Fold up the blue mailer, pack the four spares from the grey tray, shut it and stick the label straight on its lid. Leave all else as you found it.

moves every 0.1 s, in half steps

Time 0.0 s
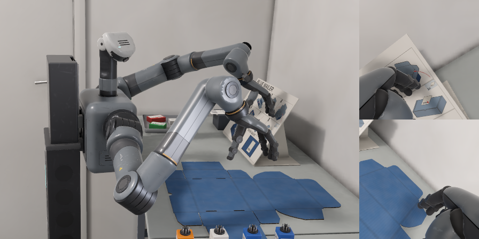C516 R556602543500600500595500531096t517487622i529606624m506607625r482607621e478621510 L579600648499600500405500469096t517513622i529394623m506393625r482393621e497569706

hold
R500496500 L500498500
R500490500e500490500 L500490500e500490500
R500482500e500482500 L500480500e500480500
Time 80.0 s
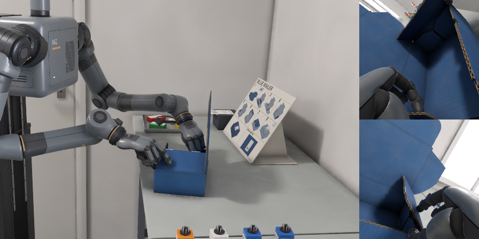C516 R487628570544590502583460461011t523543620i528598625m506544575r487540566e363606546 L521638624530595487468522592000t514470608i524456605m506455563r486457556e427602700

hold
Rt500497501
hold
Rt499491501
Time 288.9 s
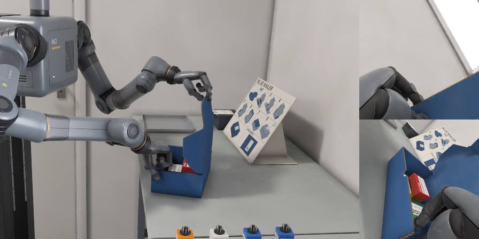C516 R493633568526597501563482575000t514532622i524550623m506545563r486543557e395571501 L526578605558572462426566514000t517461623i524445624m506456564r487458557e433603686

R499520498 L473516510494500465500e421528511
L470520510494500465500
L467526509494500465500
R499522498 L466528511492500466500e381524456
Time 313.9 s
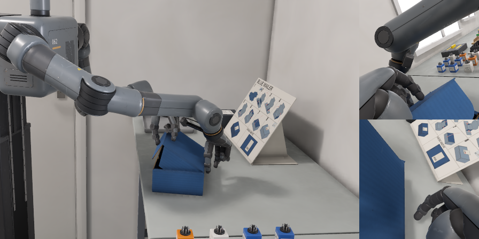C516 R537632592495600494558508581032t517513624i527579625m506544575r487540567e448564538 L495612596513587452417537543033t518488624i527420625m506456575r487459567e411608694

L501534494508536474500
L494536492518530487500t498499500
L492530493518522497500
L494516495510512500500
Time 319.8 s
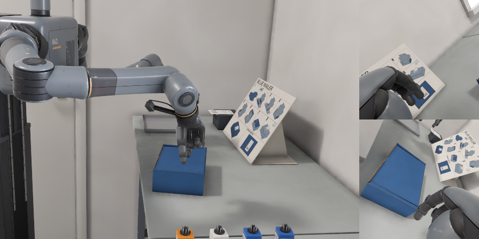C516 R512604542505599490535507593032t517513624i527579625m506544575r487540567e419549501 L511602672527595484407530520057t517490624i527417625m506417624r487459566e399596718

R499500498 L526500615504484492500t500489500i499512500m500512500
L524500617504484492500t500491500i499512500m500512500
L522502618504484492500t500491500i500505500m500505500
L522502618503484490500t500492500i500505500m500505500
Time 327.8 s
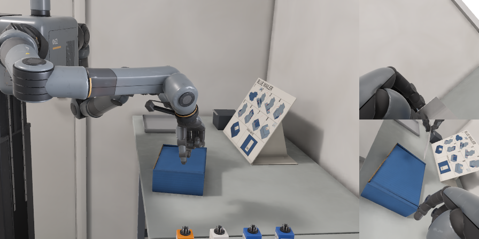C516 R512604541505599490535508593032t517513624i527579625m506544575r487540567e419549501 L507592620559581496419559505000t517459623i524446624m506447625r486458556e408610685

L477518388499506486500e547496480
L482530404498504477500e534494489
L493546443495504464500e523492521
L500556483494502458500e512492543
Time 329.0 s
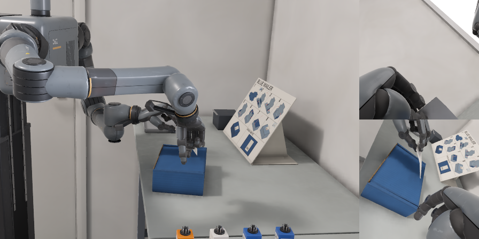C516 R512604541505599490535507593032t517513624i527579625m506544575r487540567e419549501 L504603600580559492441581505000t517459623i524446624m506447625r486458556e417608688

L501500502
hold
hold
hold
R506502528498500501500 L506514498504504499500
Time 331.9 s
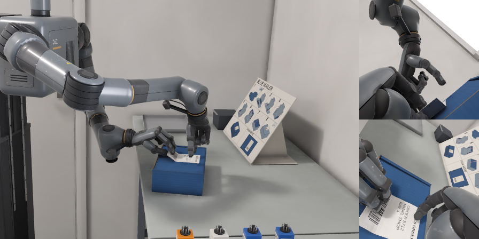C516 R520618590497599485536515592032t517513624i527579625m506544575r487540567e442558524 L499625600580559491442581512000t516460623i524446624m506447624r486458556e416608692

R501512494
R500524490
R497518492
hold
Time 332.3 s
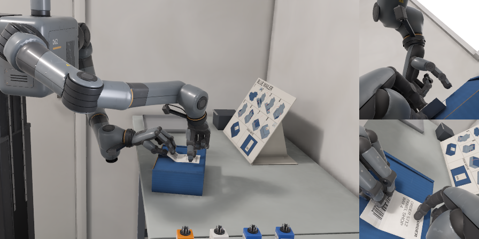C516 R519622589497599485536515592032t517513624i527579625m506544575r487540567e442559524 L499625600580559491442581512000t516460623i524446624m506447624r486458556e416608692

R500500500 Lt501492497m500503499
hold
hold
R500504500
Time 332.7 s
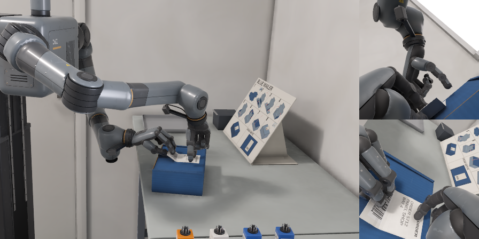C516 R520622589497599485536515592032t517513624i527579625m506544575r487540567e442559524 L499625600580559491442581512000t516460623i524446624m506447625r486458556e416608692

R500510500
R500514500
R499516498
hold
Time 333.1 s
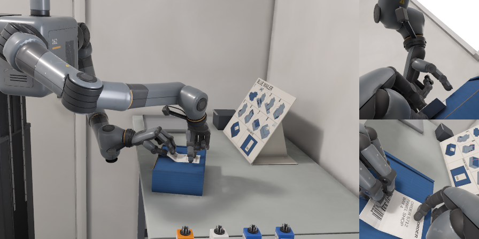C516 R520623589497599486536514592031t517513624i526578624m506544575r487540567e442560525 L499625600580559491442581512000t516460623i524446624m506447625r486458556e416608692

Ri500502501
Ri500503501
hold
Ri500504501 Lt501494498i500504498
R498518497i500505501 Lt500498499i500501499m500501499
R498520497 Lt500501500i500499500m500499500
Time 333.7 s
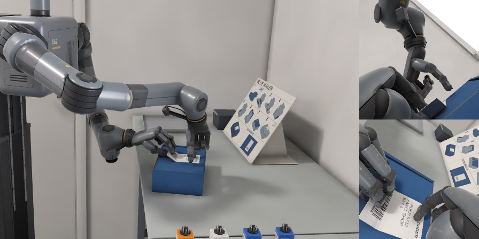C516 R520623589498599486536514592031t517513624i526577625m506544575r487540567e442560524 L499625600580559491442581512000t516460623i524446624m506447625r486458556e416608692

R499522496 Lt500501500i500498500m500498500
Ri500506501 Lt500502500i500498500m500498500
Ri501507501 Lt500502500i500497500m500497500
R498522497 Lt500505500i501494501m500493500r500501502
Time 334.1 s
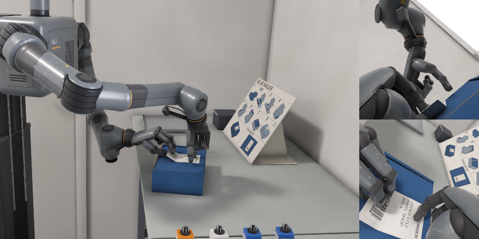C516 R520623589498599487536513593031t517513624i526577625m506544575r487540567e442560525 L498624600580559491442581512002t516463623i524444624m506445625r486458556e416608692

Ri501508501 Lt500508500m500492500r500501505
Lt501509500i500496501m500495500r500501505
Ri501509500 Lt501509500i500498500r500501506
Lt501509501r500501505
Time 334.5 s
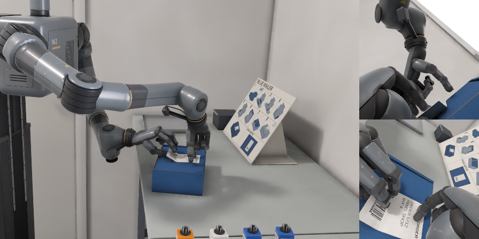C516 R520623589498599487536513592031t517513624i526577625m506544575r487540567e441561524 L499624600581558491443581512012t517466622i525438625m506438625r487459562e416608692

Ri501510500 L497504500t500509501i500499500r500501504
Ri501510501
Ri501511501 Lt500509502r500500501
Lt500510502
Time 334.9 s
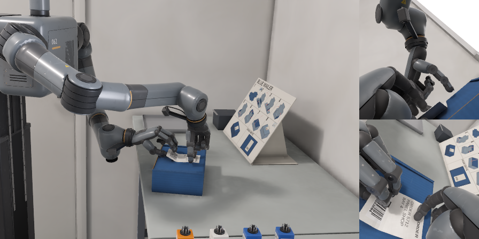C516 R520623589498599487536513592032t517513624i526578624m506544575r487540567e441561524 L499624600581558491443581512013t517467622i525438625m506438625r487460566e416608692

Ri501511501 L496506501
L491506502t500510502
Ri501511501 L486504501
Ri501512501 L478502501t499511502
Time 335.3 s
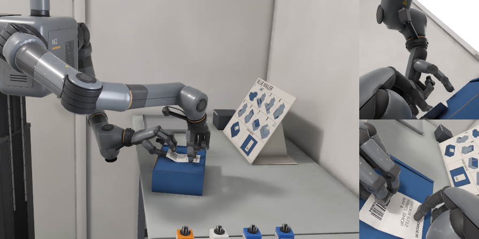C516 R520623589498599487536513593031t517513624i526578625m506544575r487540567e441560524 L498624600581558491443581512014t518467623i525438625m506438625r487460566e415608692

L466498505t499511502
L462490513t499511502
Ri501511500 L473472537
R502522499 L497460570
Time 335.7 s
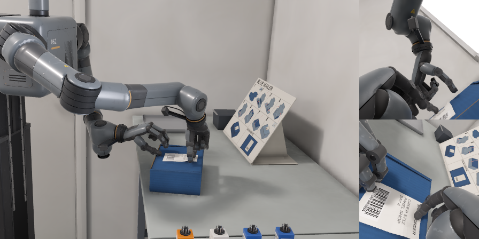C516 R519623589498599487535513593033t517513624i527581625m506544575r487540567e441561524 L491621602580559491442581512022t517476625i525438625m506438625r487460566e411607697

Ri501509500 L518466599t500495499
Ri501508500 L529480617t500492499e494450599
Ri501508500 L534486624t500492499e495436601
Ri501508500 L537486624e491428596
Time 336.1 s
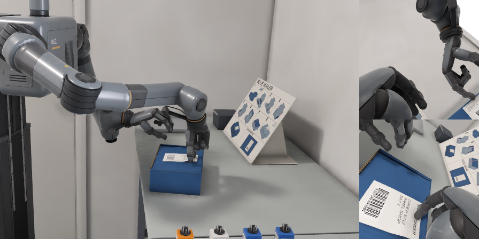C516 R519623589498599487535513593033t517513624i527581625m506544575r487540567e441560524 L495614628580559490442581512017t517471624i525438625m506438625r487460566e408596718

L535486621e490420587
R500522497i501508501 L532488613e491418576
L527490594e494428556
L521494566e497446537
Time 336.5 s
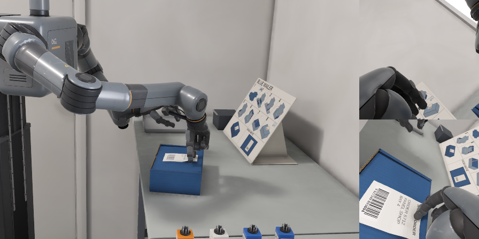C516 R519623589498599487535513593033t517513624i527580625m506544575r487540567e442561524 L501611653580559490442581512016t517470624i525438625m506438625r487460566e406579735

Ri501508500 L515498534
R501524494
hold
L504502499
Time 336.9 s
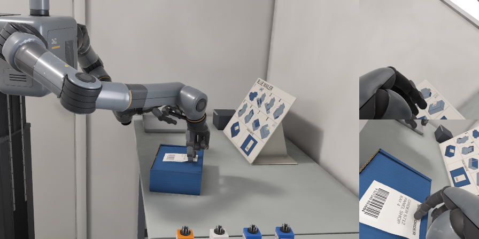C516 R519623589498599487535513593033t517513624i527581625m506544575r487540567e441560524 L503610657580559491442581512016t517470624i525438625m506438625r487460566e406575737

R499520498494502502500i501507500 Lt500502500i500497500m500497500
R486500498491502502500i500506500 Lt500508500i501492500m500491500
R472482499 Lt500513500i501487500m500487500
R457482502i500501500 Lt500516500i502484500m500484500
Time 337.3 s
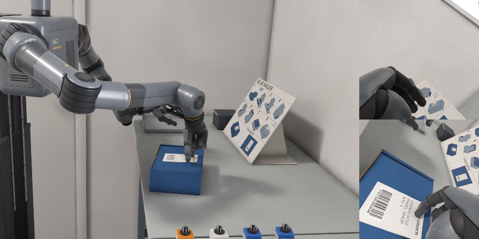C516 R517621589497599484536516592036t517513624i527586625m506544575r487540567e440559522 L504611657580559491442581512031t517477624i526430625m506429625r487460566e406575737

R448496504i499495500 Lt500517500i502483500m500483500
R462518503i499494500 Lt500515500i501486500m500486500
R486528501i499495500
R498522501
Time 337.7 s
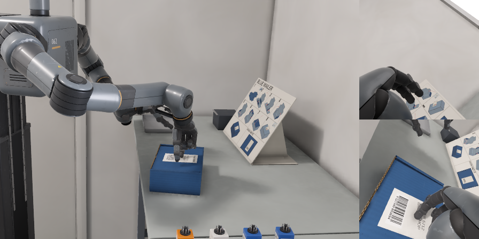C516 R509623590497599483536516592033t517513624i527580625m506544575r487540567e436561518 L503610657580559491442581512068t517495624i527411625m506411625r487460566e406575737

R499510498
R488492497
R474476499
R462480503
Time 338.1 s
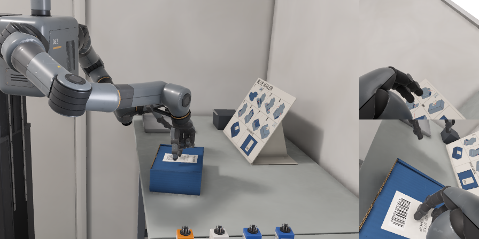C516 R506621590497599483536517592033t517513624i527580625m506544575r487540567e435560516 L504611657580559491442581512070t516497624i527410625m506410625r487460566e406575737

R452498506
R465518503e486502488
R487528502
R498522501 L501502502
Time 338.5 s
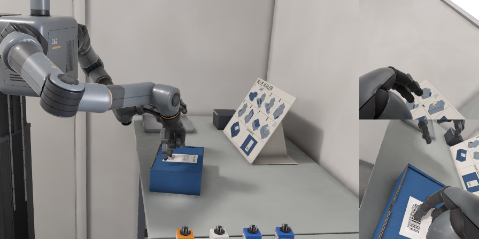C516 R499623590497598483536517592033t517513624i527580625m506544575r487540567e432560514 L503611657580559491442581512070t516497624i527410625m506410625r487460566e406575737

R500506500
R500488497
R503470498
R504460499
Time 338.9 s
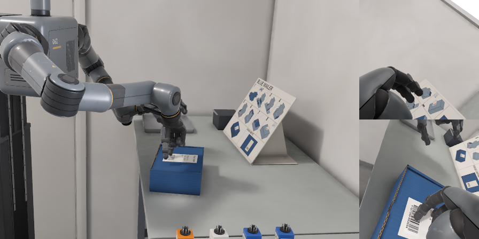C516 R500621590497598483536517592033t517513624i527579625m506544575r487540567e432559513 L503611657580559491442581512070t516497624i527410625m506410625r487460566e406575737

R503464500
R502478499 L499500498
hold
hold
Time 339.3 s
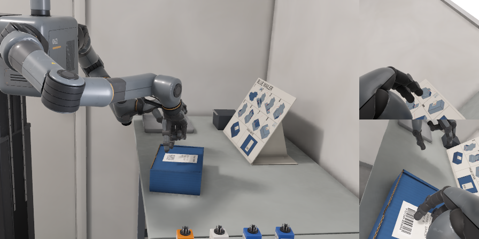C516 R500616590497598483536517592033t517513624i527580625m506544575r487540567e432557513 L503611657580559491442581512070t516497624i527410625m506410625r487460566e406575737

hold
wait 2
R500500503
hold
hold
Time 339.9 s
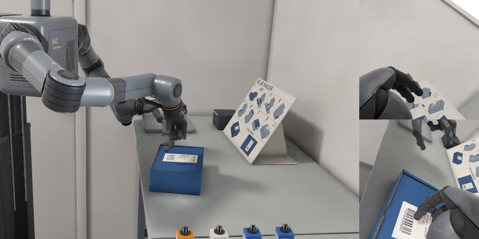C516 R500616591497598483536517592033t517513624i527580625m506544575r487540567e433557513 L503611657580559491442581512070t516497624i527410625m506410625r487460566e406575737

hold
R505466496502500499500t500494500i501506500
R508434487t500491500i501509500
R506434454502500499500i501508500
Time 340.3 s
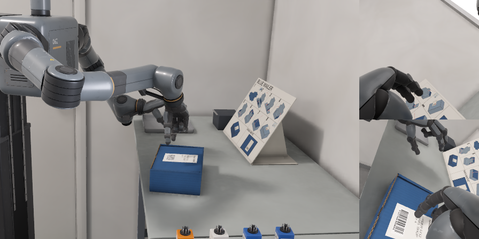C516 R501607589498599484536516592043t517506624i527587625m506544575r487540567e432554512 L503611657580559491442581512070t516497624i527410625m506410625r487460566e406575737

R503452416
R499468391
R498478382
R498482382e448464464
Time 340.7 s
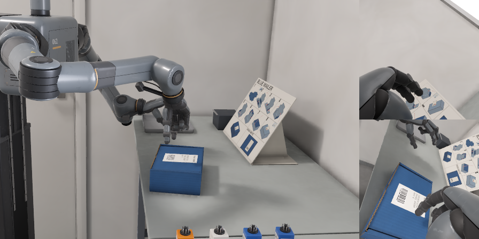C516 R500600565498599485536515592046t517504624i527589625m506544575r487540567e422548503 L503611657580559491442581512070t516497624i527410625m506410625r487460566e406575737

R497484385
R498484390
R498484397
R498486417
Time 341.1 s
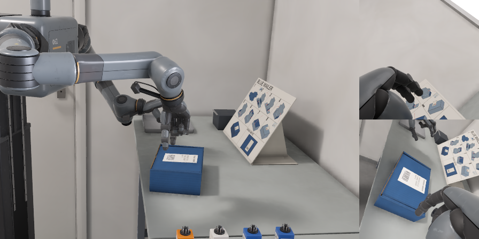C516 R500596544498599485536515592046t517504624i527589625m506544575r487540567e412541497 L503611657580559491442581512070t516497624i527410625m506410625r487460566e406575737

R499492438 L500500500
R502496469
hold
hold
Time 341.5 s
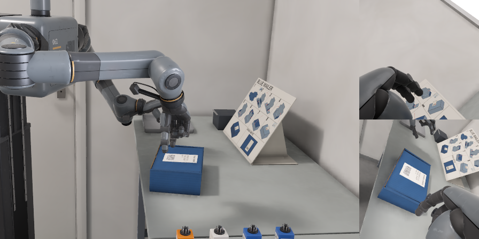C516 R500595536498599485536515592046t517504624i527589625m506544575r487540567e410540496 L503611657580559491442581512070t516497624i527410625m506410625r487460566e406575737

R498500501
hold
R498500497
hold
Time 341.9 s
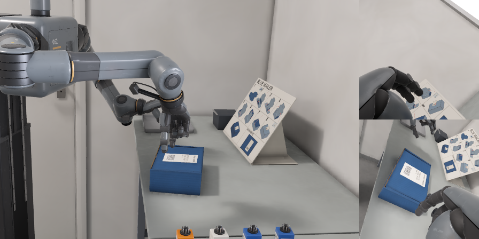C516 R499595535498599485536515592046t517504624i527589625m506544575r487540567e410540496 L503611657580559491442581512070t516497624i527410625m506410625r487460566e406575737

hold
R501500502
hold
hold
hold
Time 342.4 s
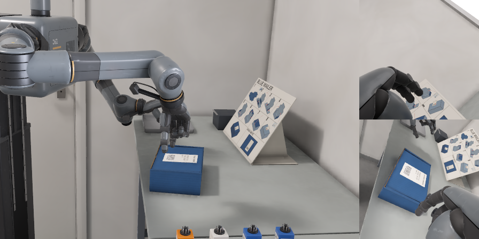C516 R499595536498599485536515592046t517504624i527589625m506544575r487540567e410540496 L503611657580559491442581512070t516497624i527410625m506410625r487460566e406575737

hold
hold
hold
hold
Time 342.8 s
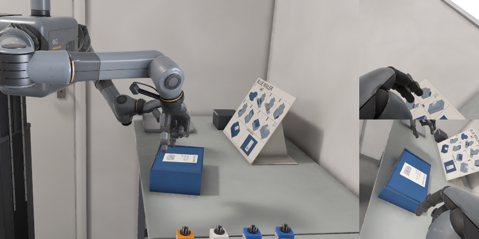C516 R499595536498599485536515592046t517504624i527589625m506544575r487540567e410540496 L503611657580559491442581512070t516497624i527410625m506410625r487460566e406575737

done
